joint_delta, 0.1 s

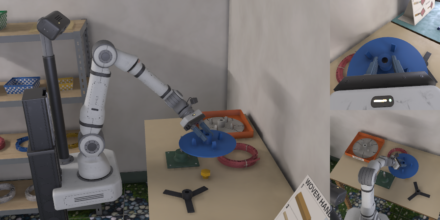R joints 1 8 127 -84 39 -60, 553 -145 184, 49 -63 -60, -79 -61 0, 38. Torso joints 395. Base. Camera 45 -1660 1002, 19 90 -40, 97 -23 -4

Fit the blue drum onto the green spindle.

R426452546529531503462
